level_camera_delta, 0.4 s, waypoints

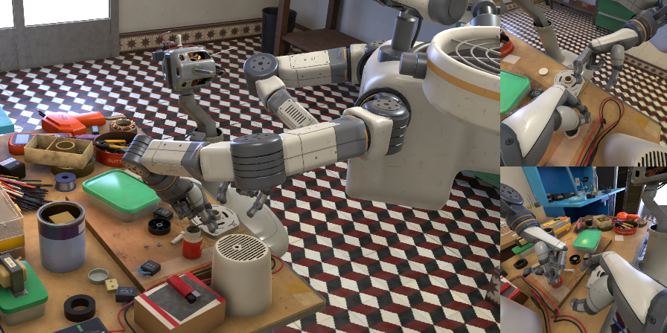R 35 722 1196, -44 71 -55, -81 -4 59, 59, tips 15 10 124, 24 83 125, 6 83 125, -10 40 66, -21 39 59. L -17 736 1129, 56 78 -27, -9 -26 -96, 0, tips 15 -44 125, 20 -52 126, 7 -45 62, -10 -43 56, -22 -41 51. Camera 826, 4 47 88, 100 -9 0

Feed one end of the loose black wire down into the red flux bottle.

R500500500500500500499t500500500i500500500m500500500r500500500l499501499 L497499497499495493500t501485495i499514494m500500500r500500500l501501501
